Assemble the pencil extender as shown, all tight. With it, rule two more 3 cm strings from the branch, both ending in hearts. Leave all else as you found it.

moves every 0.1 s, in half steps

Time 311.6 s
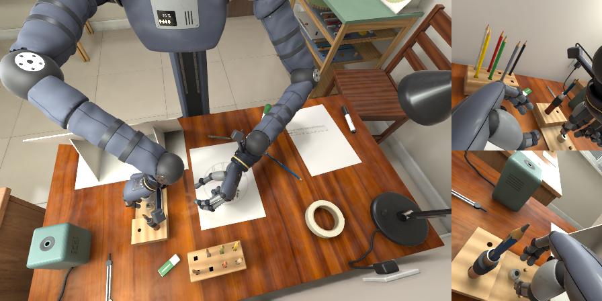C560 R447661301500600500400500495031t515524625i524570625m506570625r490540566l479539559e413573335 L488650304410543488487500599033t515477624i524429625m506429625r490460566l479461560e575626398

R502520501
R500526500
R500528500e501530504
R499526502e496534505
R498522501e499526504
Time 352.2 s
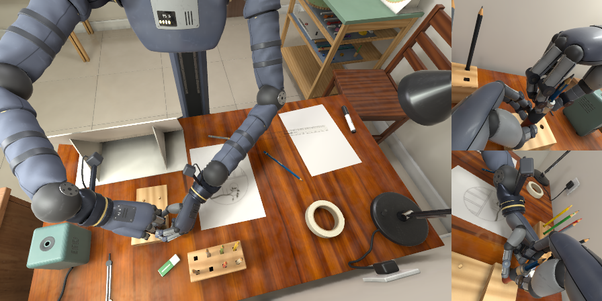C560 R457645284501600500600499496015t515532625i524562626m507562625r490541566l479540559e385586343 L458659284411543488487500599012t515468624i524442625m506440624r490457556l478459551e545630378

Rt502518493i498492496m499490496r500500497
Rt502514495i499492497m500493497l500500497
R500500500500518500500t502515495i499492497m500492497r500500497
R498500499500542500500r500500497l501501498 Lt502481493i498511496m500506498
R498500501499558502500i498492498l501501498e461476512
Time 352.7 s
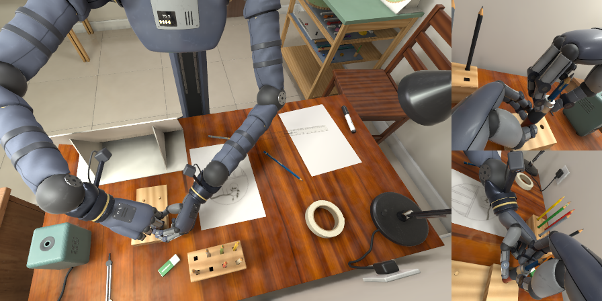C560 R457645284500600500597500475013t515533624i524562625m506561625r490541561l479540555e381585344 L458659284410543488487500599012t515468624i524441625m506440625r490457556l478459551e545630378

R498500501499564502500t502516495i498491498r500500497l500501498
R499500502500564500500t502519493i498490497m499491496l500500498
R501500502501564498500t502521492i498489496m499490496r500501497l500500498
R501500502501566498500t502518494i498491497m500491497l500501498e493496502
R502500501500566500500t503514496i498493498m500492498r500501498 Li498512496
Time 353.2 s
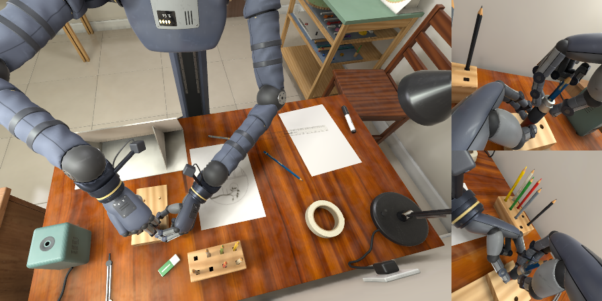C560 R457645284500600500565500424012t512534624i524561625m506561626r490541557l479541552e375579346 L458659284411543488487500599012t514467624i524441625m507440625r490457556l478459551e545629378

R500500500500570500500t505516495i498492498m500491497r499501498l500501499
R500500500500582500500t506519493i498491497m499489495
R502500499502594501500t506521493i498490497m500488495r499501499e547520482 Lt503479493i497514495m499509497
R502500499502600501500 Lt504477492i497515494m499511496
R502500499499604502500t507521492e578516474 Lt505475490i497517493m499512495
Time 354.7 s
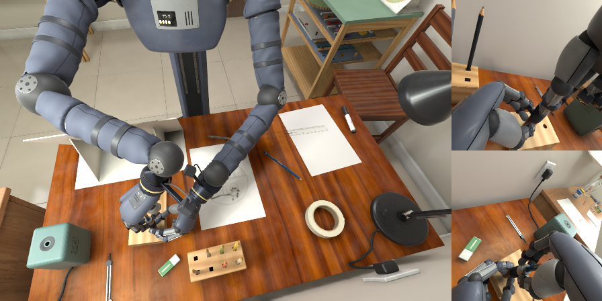C560 R457645284500600500421500439012t513533624i524560625m506561625r490543556l478542551e407589339 L459659283411543488487500599008t513464623i526440626m506441625r490457556l478459551e545629378

Rt499499500i500501500m500501500 Lt500501500i500499500m500499500
R502500501t500498500i500502500m500502500 Lt500502500i501498500m500497500
Rt500497500i500503500m500503500 Lt500503500i501497499m500496500
Rt501495500i500504500m500503500 Lt500505500i500496499m500494500
Rt502490500i500511500m500510499r500500503l500500503 Lt502513501i499488499m500490500r500501502l500501504
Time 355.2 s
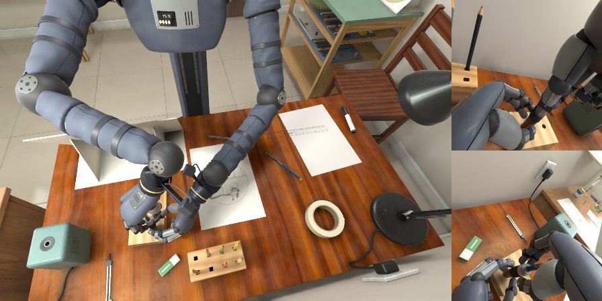C560 R457645284500600500421500439022t512528624i525565625m506566626r490543556l478542551e407589339 L458659284410543488487500599019t513469623i527435625m507435625r490457556l478459551e545630378

Ri500509500r500500504l501498505 Li498490499r500502506l500501503
Rt502494500m500506500r501496505l501497504 Lt502506501i498495500r500502504l501503504
Ri499501500m500501500r500498505l501498504 Lt501501501i498500500r500502506l501501504
R500498500r500500503l500499504 L502500501t500505500i499496500m500495500r500501505l501501504
R500488500t501500500r500501503l500500503 L512496501t500513500i499488500m500487500
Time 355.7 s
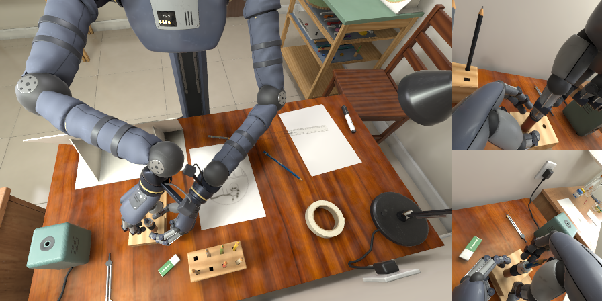C560 R457645284500600500421500439037t514521624i524572625m506573625r490541563l479539558e407589339 L459659284410543488487500599040t515480624i524425625m506426625r490460564l479461558e545630378

R500472500r500500502 L522494504499500502500t500521500i500480500m500479500r500500502l500500502
R500450500 L530490504497498510500t500525500i500476500m500475500
R500430500r500499501 L530484504498496516500t501521499i500481500m500478500r500500501
R498410499e493446490 L520486503497494520500t501514498
R496404499497492503500e489428489 L510488501495494524500i500495499
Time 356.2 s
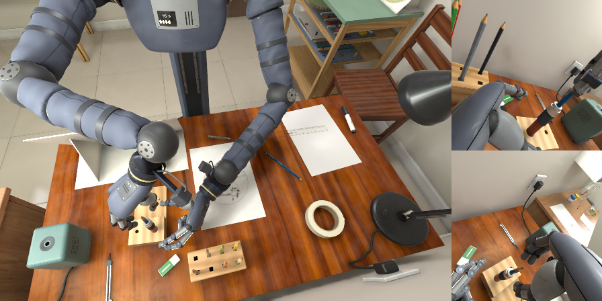C560 R457626284500600499421500438037t515521624i524572625m506573625r490540566l479539559e405581337 L465655284406531484483500599096t515511623i524396625m507395626r490460566l479461559e552628379

R488428492491472510500e470438496 L504490499495494524500
R477462485485456517500e453462504 L503492497496492522500
R472482482481450517500e441478510 L496492499495494524500
R472492482481446517500e438486514 L494490500494494523500
R474494482481446517500e437492518 L492490500494494523500
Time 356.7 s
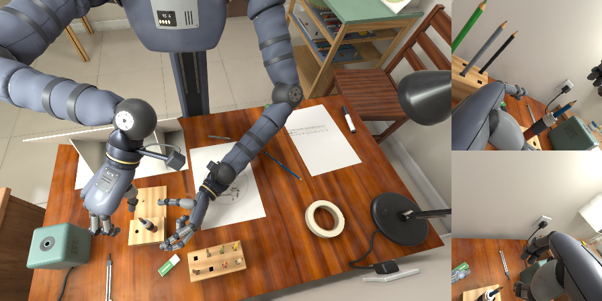C560 R450618279489598481457478413037t515521624i524572625m506573625r490540566l479539559e393570338 L465652283403508477477501597096t515512623i524394624m507394625r490460566l479461559e555622373

R473496484479448517500e433502523 L492494500495494524500
R473496484479448517500e428496528 L494492498496494522500
R471496484481446517500 L494492498496494522500
R471494484481446517500 L494494498495494524500
R472494482479448517500 L494492498496494522500
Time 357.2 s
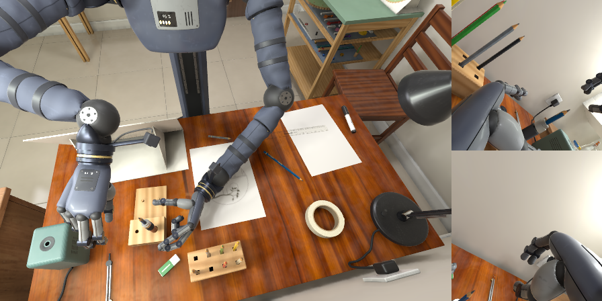C560 R443616273489589456509457410036t515521624i524572625m506573625r490540566l479539559e373569346 L463649283405486472471499596096t515512623i524394624m507394625r490460566l479461559e549625373

R470496481479448517500 L494494498497496518500
R468496481481446517500e438492545 L496496499497496512500
R469496483481446515500e446490543 L498498499498498506500
R470494481481450515500
R474496482484456514500
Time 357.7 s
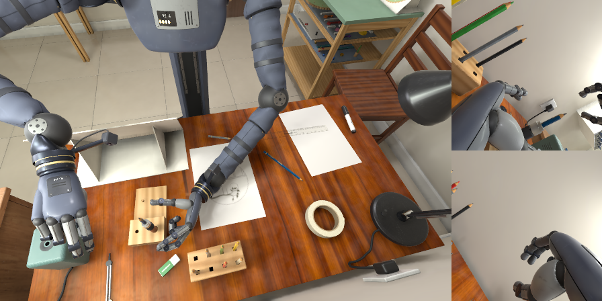C560 R435615268501578438557448436036t515521624i524572625m506573625r490540566l479539559e358567357 L462648282407478470469499595096t515512623i524394624m507394625r490460566l479461559e545626373

R479496486487464511500
R484498489490476506500
R491498493495486503500
R497498497498494501500
hold
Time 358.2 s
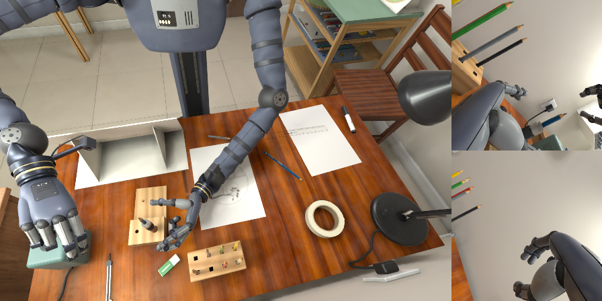C560 R432614265508574434569448450036t515521624i524572625m506573625r490540566l479539559e355568361 L462648282407479470469499595096t515512623i524394624m507394625r490460566l479461559e545626373

hold
hold
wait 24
R510494503497494503500
R527484508492486508500
R552470515484474512500
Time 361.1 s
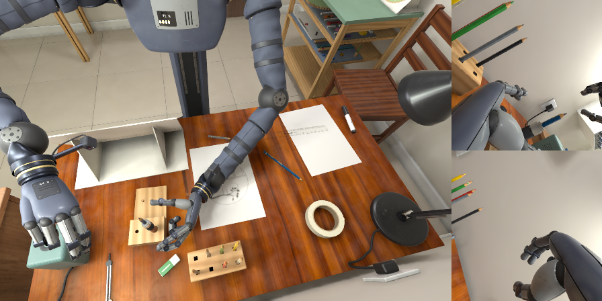C560 R435612266509573432573448455036t515521624i524572625m506573625r490540566l479539559e355568360 L462648282407479470469499595096t515512623i524394624m507394625r490460566l479461559e545626373

R576454525474460520500
R597442540463448527500
R613438557455436533500
R624436576446426539500
R623440595438420545500
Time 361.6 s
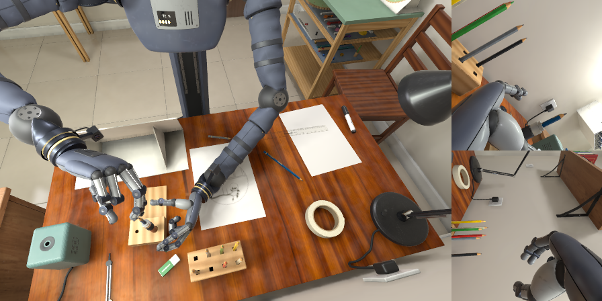C560 R464596279533549419593468518036t515521624i524572625m506573625r490540566l479539559e361561355 L462648282407479470469499595096t515512623i524394624m507394625r490460566l479461559e545626373

R618448614428412550500
R605462629418406554500e540460476
R585480636414402557500
R558498633410400562500
R533512619405398565500
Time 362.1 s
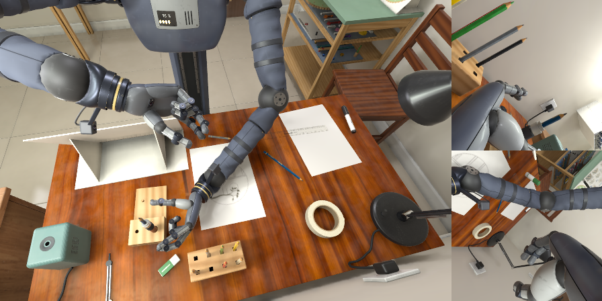C560 R491587314580523445537553576036t515521624i524572625m506573625r490540566l479539559e372547349 L462648282407479470469499595096t515512623i524394624m507394625r490460566l479461559e545625373

R509524600404398567500e551442489
R487528575408400570500e552446494
R469522545412406571500e554440501
R459510520415414572500e555438505
R456496500419424573500e554440509
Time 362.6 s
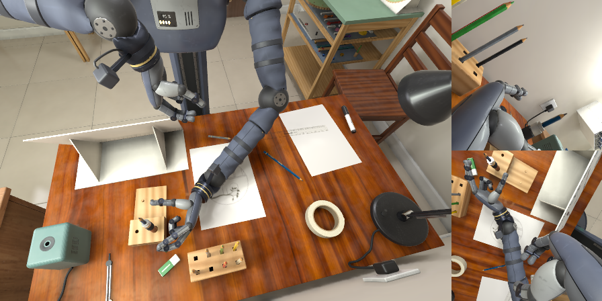C560 R487594334582557495443582495036t515521624i524572625m506573625r490540566l479539559e386531348 L462648282407479470469499595096t515512623i524394624m507394625r490460566l479461559e545626373

R458482486426434571500e551442512
R462468479432444566500e548448515
R467458476439454562500e543454516
R473452476447464556500e539462517
R481452480454474545500e533468515
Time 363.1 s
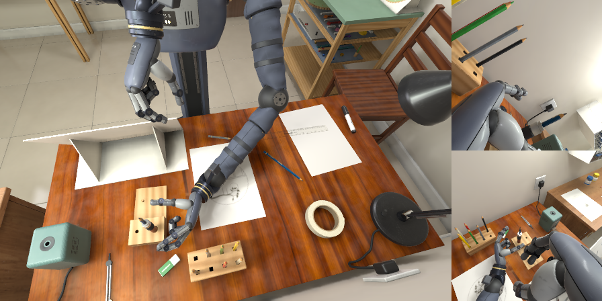C560 R475586328539590481432514428036t515521624i524572625m506573625r490540566l479539559e397518352 L462648282407478470469499595096t515512623i524394624m507394625r490460566l479461559e545626373

R487458488463480535500e525474513
R492466492474486526500e520482510
R495480495483494516500e515490506
R499490498492498508500e508496502
hold
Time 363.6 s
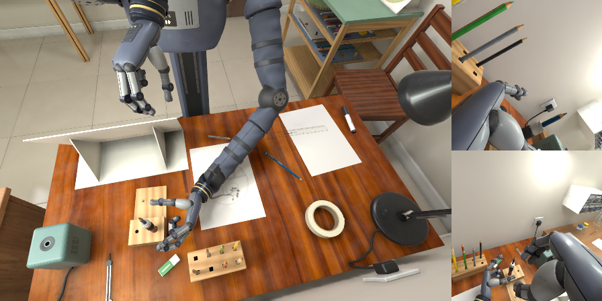C560 R472579325522591464442483421036t515521624i524572625m506573625r490540566l479539559e402513355 L462648282407479470469499595096t515512623i524394624m507394625r490460566l479461559e545626373

R500500500
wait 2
Rt500499501i500502501m500498500
Rt500491501i499511502m499489494
Rt500479501i496523501m499476477
Rt500472499i494526499m500473458
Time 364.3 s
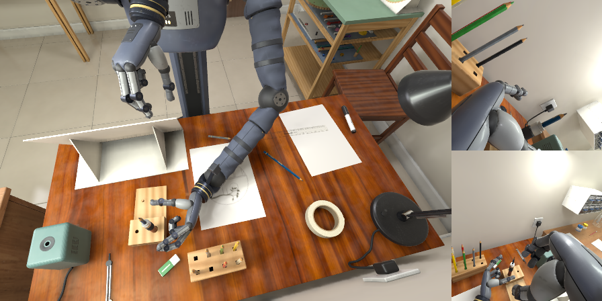C560 R472579325522591464442483421045t515512626i522584627m505559616r490540566l479539559e402513355 L462648282407479470469499595096t515512623i524394624m507394625r490460566l479461559e545626373

Rt500476497i494521496m501483461
Rt500486497i495511497m501495478
Rm501499492
Rm500501495
Rm500501496 Lt500499501
